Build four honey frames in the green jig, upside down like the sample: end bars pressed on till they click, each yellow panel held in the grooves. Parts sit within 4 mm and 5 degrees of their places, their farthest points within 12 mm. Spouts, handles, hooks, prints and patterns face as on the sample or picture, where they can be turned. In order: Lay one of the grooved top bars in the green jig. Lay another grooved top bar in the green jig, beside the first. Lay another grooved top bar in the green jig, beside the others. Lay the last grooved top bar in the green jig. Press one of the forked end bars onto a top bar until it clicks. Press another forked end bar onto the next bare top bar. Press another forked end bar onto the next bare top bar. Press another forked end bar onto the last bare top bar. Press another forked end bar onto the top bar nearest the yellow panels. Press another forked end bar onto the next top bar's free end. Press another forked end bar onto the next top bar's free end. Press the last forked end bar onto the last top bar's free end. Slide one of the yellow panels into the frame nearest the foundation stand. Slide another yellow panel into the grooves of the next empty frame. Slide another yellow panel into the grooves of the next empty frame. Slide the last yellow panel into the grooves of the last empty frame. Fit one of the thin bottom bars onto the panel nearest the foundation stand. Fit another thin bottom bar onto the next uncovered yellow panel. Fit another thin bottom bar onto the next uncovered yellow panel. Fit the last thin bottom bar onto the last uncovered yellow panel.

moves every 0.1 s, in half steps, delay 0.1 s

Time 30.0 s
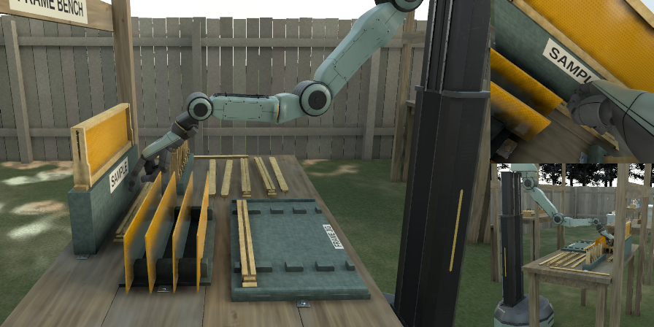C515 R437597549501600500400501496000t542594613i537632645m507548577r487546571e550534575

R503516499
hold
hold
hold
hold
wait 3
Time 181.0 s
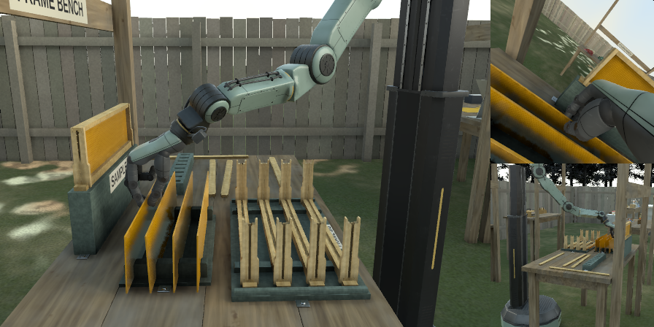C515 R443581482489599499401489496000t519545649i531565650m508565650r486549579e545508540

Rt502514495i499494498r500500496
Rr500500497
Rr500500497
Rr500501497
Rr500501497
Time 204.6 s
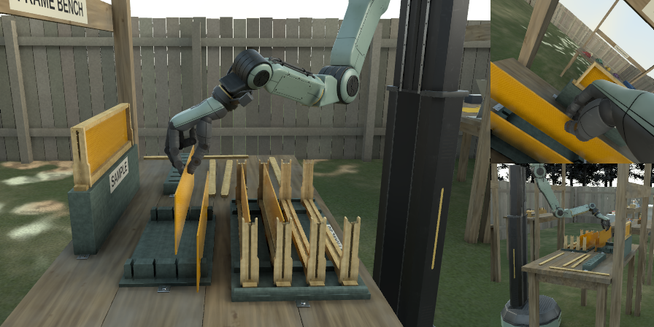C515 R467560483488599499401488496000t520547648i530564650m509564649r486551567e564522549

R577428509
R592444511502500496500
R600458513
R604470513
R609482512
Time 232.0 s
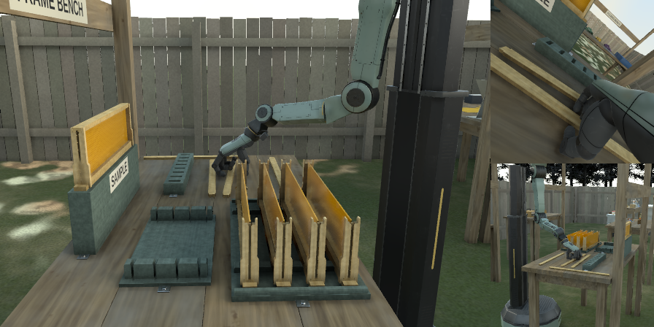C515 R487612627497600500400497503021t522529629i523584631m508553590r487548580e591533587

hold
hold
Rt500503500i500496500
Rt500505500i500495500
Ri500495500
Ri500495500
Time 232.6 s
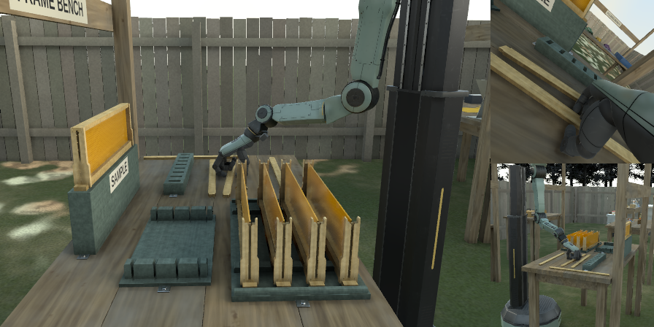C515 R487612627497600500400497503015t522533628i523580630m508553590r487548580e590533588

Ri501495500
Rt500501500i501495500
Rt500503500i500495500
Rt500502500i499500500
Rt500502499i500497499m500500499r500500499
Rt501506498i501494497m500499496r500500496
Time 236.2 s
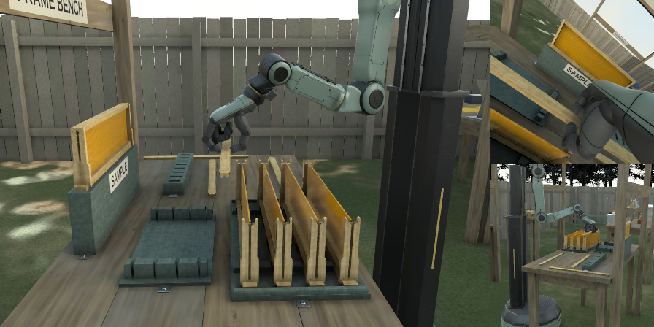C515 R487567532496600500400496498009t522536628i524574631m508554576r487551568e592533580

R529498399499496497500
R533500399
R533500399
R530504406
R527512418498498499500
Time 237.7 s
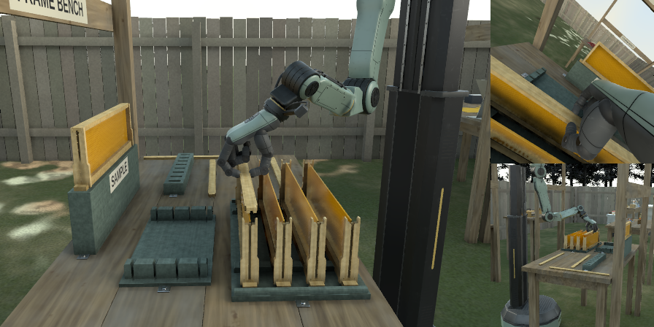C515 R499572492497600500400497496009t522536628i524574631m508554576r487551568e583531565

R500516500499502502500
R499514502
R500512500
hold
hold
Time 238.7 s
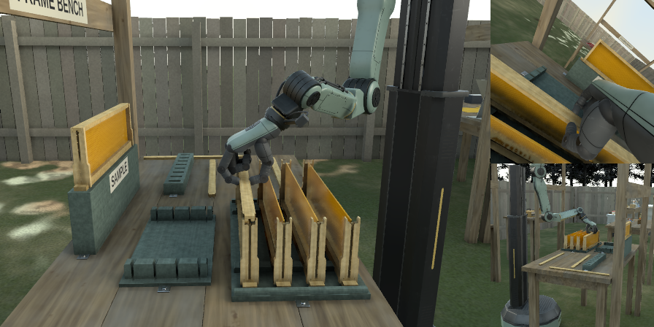C515 R499577492495600499400495497009t522536628i524574630m508553577r486551569e584531566

hold
hold
R500518500
R500520500
hold
hold
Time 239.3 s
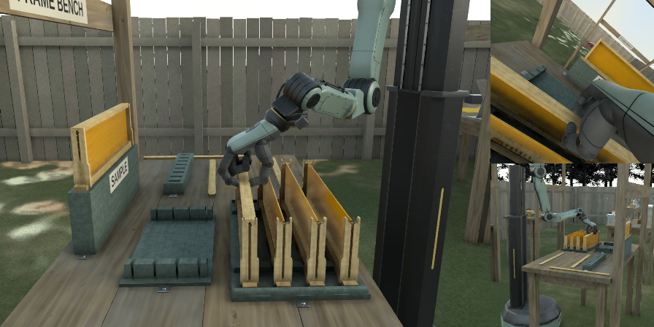C515 R499578492495600499400495497009t523536628i525574630m508554576r486551568e584531566

hold
R500512500t503524488i504476486
R500506500t501512496i501488495
Rt500499500i500499500
R499506502i501500500
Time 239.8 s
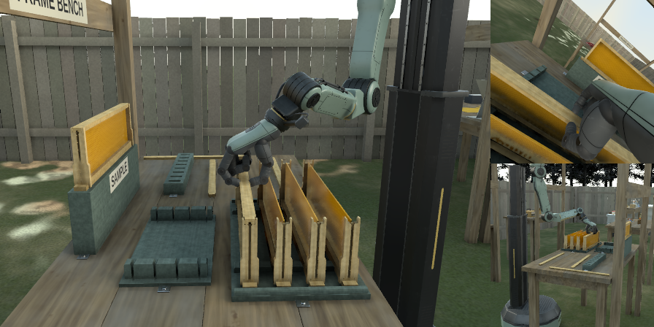C515 R499577492495600499400495497009t522536628i524574630m508554576r486551568e584531566

Ri501501500
Rt500499500i500501500
Rt500498500i500502500
Rt500496500i499503499
R500498500t500498500i500502500
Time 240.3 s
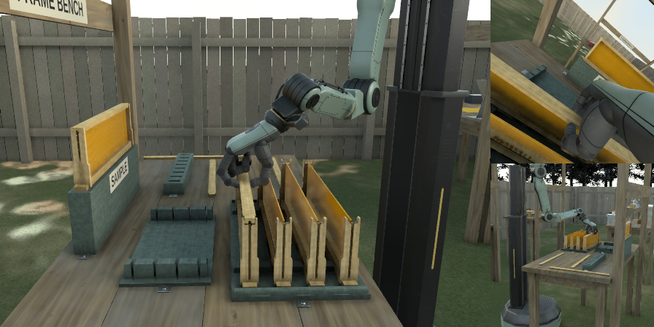C515 R499578492495600500400495497012t523534628i525576631m508554576r486551568e584531566

R500488500t500496500i499505500m500499503r500499502
R502474501t500494500i499507500m500498508r500499506
R500458509500498500500t500496500m500498509r500497508
R499448522500496500500i499503500m500499508r500498508
R495460548502494501500i499501500m500500505r500499506
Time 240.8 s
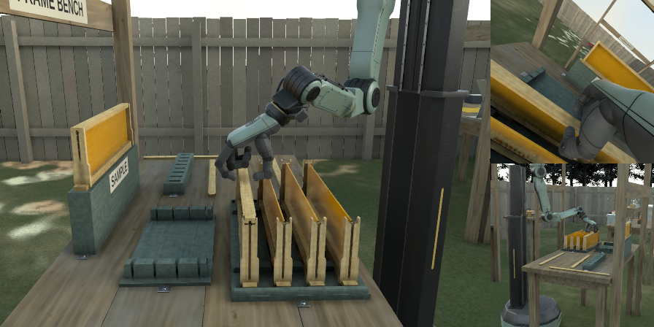C515 R499573493495600500400495496022t523527628i523584630m508552583r487550573e584531566

R495480573500490500500m500501504
R495494588500488500500
R493498596500486500500m500500501r500500501
R494500599500486500500
R494502599501488498500
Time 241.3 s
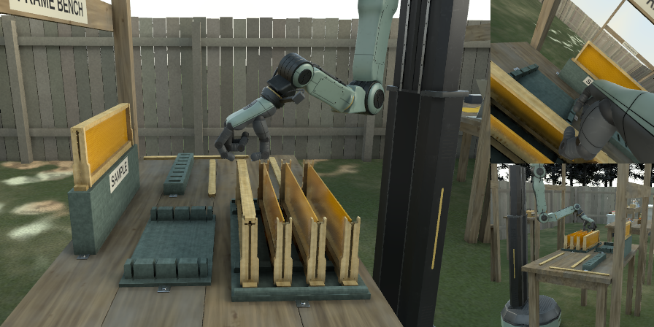C515 R498567513495600499401495486023t523527628i522585630m508553589r487548579e592533578

R494506599503488499500
R493508598502486501500
R493514596500486500500
R495518592500488500500
R495524592502488501500
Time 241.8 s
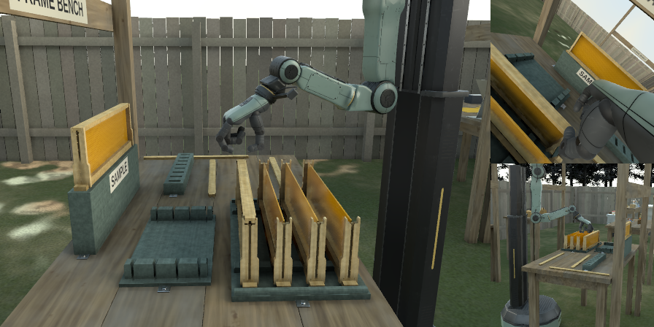C515 R496568540496600498404496473023t523527628i522585630m508552589r487548580e604533586

R493532592502488501500
R494542590503488499500
R495548588503488499500
R495556583502488501500
R494564576502490501500
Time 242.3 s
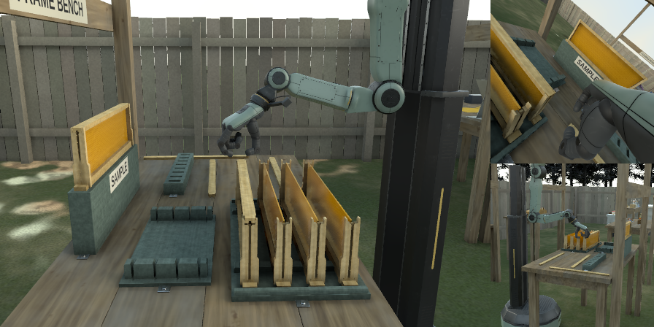C515 R495578566497600498408496462023t523527628i522585630m508552589r487548580e608533583

R496568562503492499500
R499568546503494499500
R499552526
R499534511
R501516503
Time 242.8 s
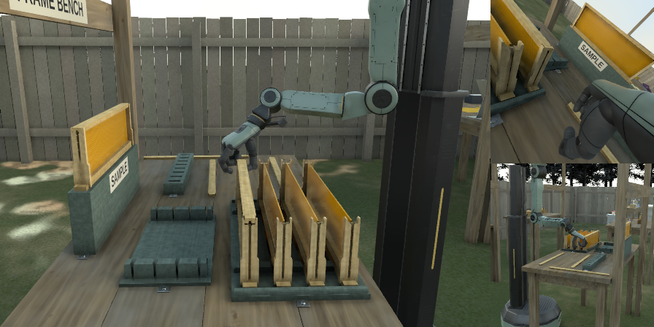C515 R494597581497600498411497455023t523527628i522585630m508552589r487548580e604533582

hold
hold
B501500498
B506500490
B512500477
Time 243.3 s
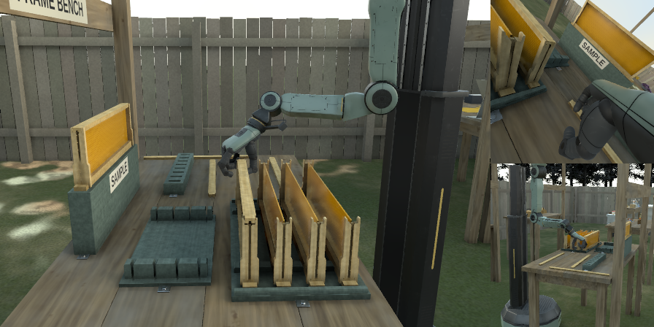C515 R494598582497600499410497456023t523527628i522585630m508552589r487548580e605533582

R496502500 B519499466
B524499457
R497502503 B528499452
B530499447
B531499443
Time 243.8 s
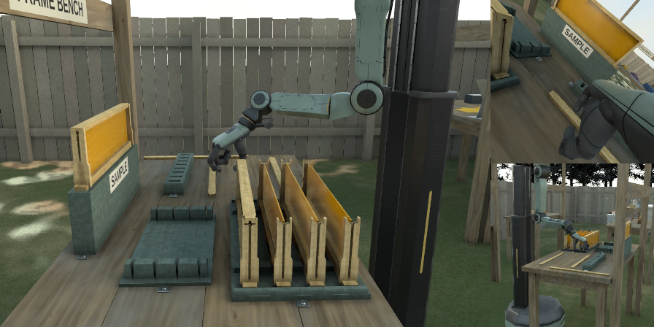C515 R484598597497600499405497469023t523527628i522585630m508552589r487548580e593533581

B531499444
B529499447
B525499453
B520499463
B514499474
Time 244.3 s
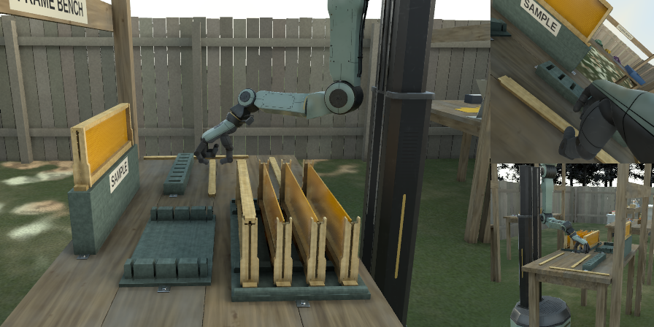C515 R472598621497600500401497489023t523527628i522585630m508552589r487548580e575533583

R503498497 B507500486
R502498496
hold
hold
hold
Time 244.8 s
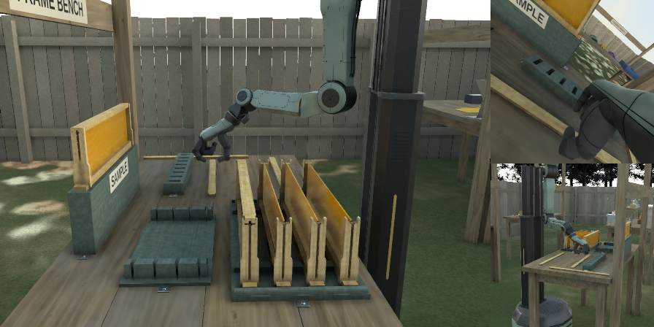C515 R470598626497600500400497494023t523527628i522585630m508552589r487548580e572533584

hold
hold
hold
R500506500
R500514500
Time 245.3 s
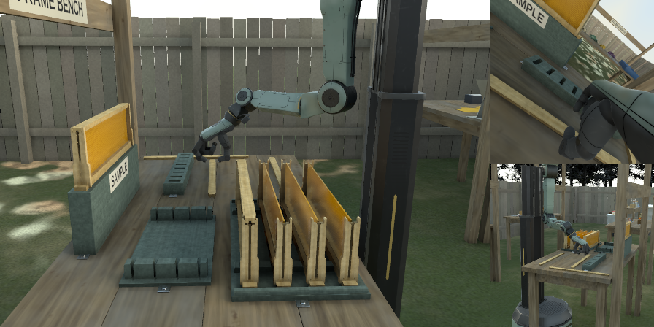C515 R470598626497600500400497494023t523527628i522585630m508552589r487548580e572533584

R500524500
R500532500
R500528500
R501518498
hold
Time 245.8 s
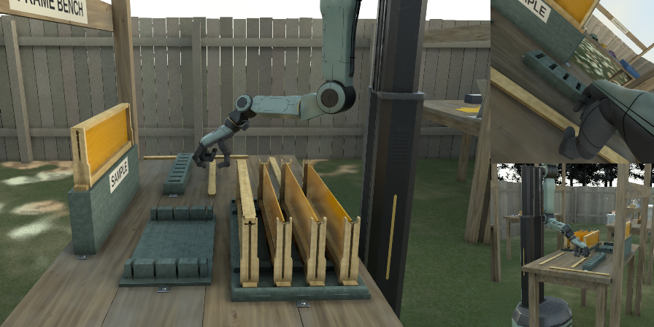C515 R470604627497600500400497494023t523527628i522585630m508552589r487548580e571534584

R502502501
R502500501500498500500
hold
hold
R498508499t499501500i500498500
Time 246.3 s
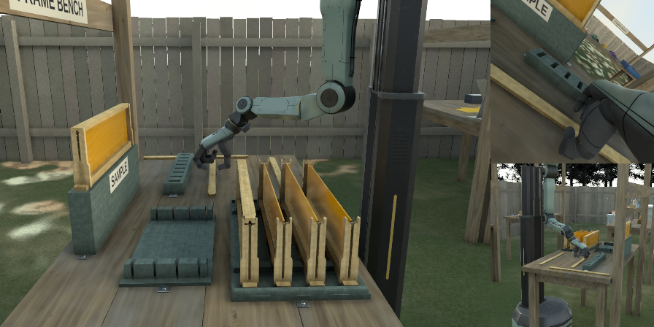C515 R470605626497600500400497493023t523527628i522585630m508552589r487548580e571534584

R498518499t500505500i501495500
R498524499
R498528499i500495500
R500524500500502500500t500502500i500495500
R500514500i500495500
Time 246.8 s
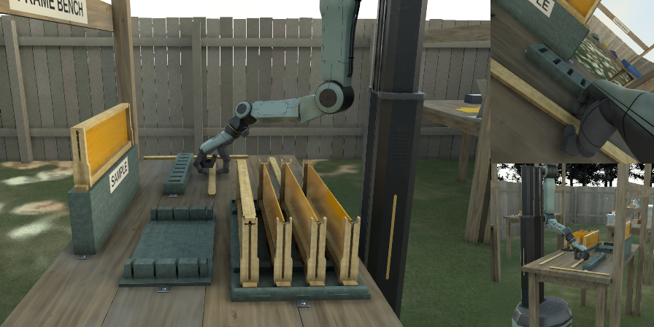C515 R470610626497600500400497493016t523532628i523580630m508552589r487548580e570534585

R500506500t500502500i501495500
R500502500t500503500i501495500
Rt500504500i501495500
Rt500501499i500499499
Rt500505498i500495497m500500497r500500497
Rt500509496i501492495m500500496r500500496
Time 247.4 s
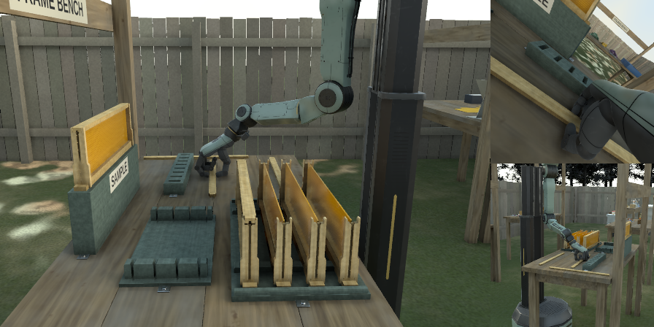C515 R470612626497600500400497494010t523534629i524574631m508552589r487548580e569534585

Rt501509497m500500496
Rt501509497i502490496m500500496r500500497
R500498500m500500496r500500497
R500488500m500500496r500500497
R499472497m500500496r500501497
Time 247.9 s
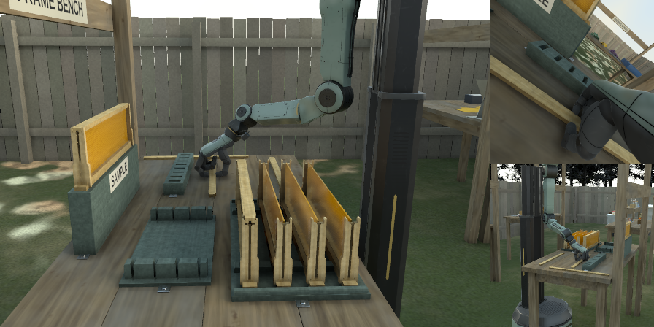C515 R470612626497600500400497494008t523536628i524574631m508552582r487549574e570534585

R494448489m500500496r500501497
R489428475
R482426452m500501497r500501497
R474430431
R470432420
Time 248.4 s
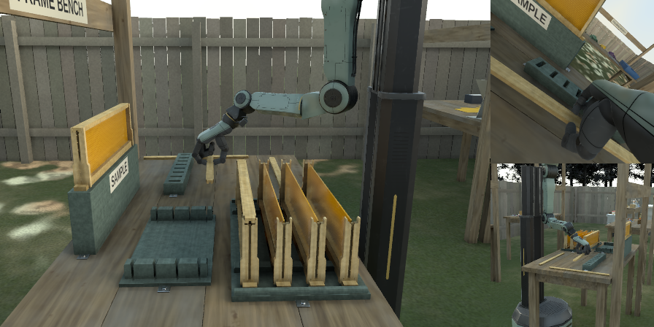C515 R467596618497600500400497494009t523536628i524574631m508553577r487550569e574533584

R471434414r500502499
R477438410
R484442409
R495448405497500501500
R503452402
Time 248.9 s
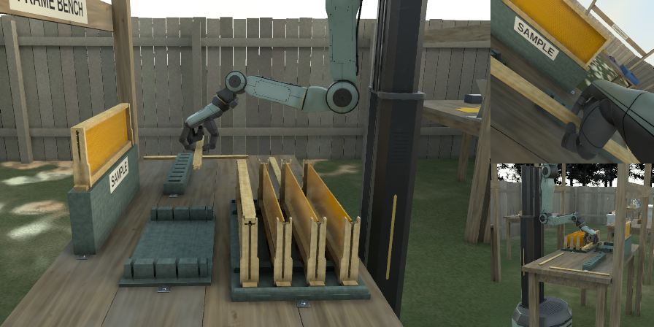C515 R460578594497600501400497494009t523536628i524574631m508554576r487552568e577533586

R514460403
R522466404
R530474406498500499500
R535480408
R540486413
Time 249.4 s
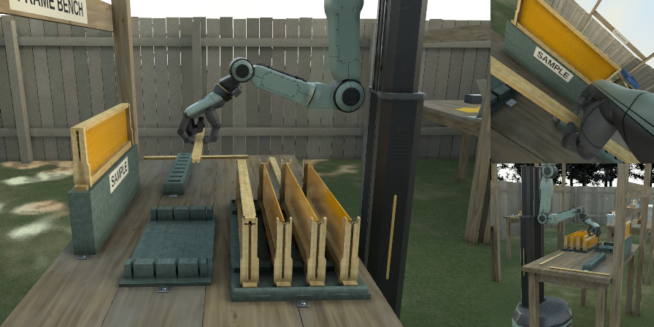C515 R465569569496600500400496495009t523536629i524574631m508554576r487552568e579533590

R545492415498500499500
R550496420
R552500420
R552500420
R554500421
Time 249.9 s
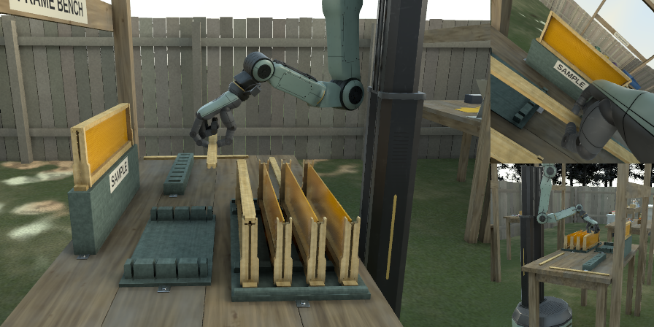C515 R479566543496600500400496496009t523536629i524574631m508554576r487552568e579532598

R554502421
R555502419499500497500
R555502418
R557502414
R561500411499500497500
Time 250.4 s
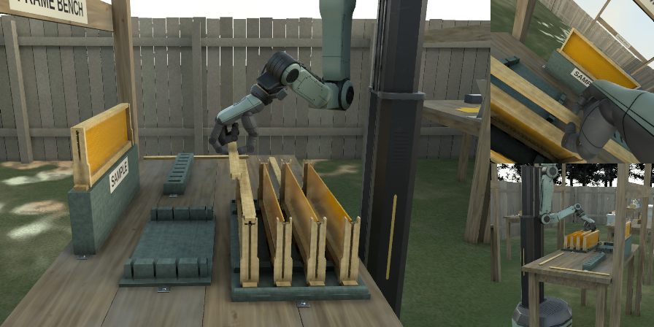C515 R493566523496600500400496496009t523536629i524574631m508553576r487552568e572533598

R561500409
R561502409
R557506414
R550512424
R536520446
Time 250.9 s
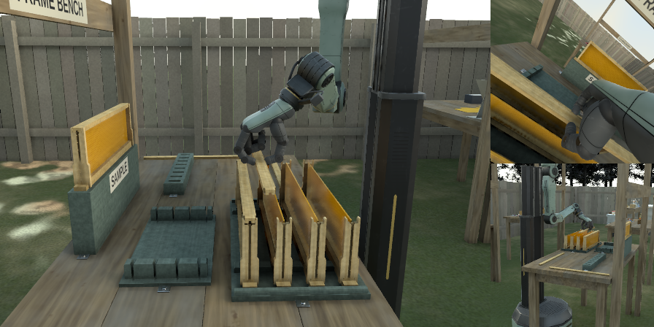C515 R511567496496600500400496496009t523536629i524574631m508553576r487552568e564533581

R517524473499500497500
R504518491
hold
hold
hold
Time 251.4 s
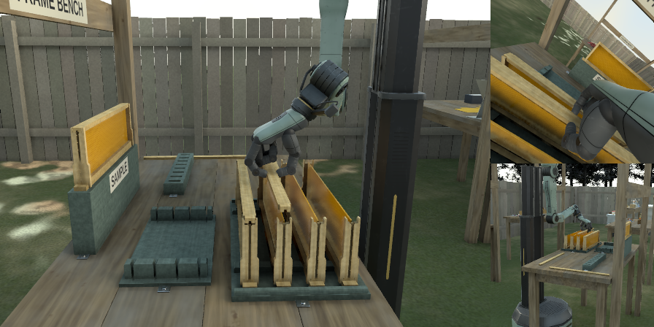C515 R515571491497600500400497497009t523536629i524574631m508553576r487552568e564533579

R500502500
R502506501
R502512501501502503500
R502514501
R501514498
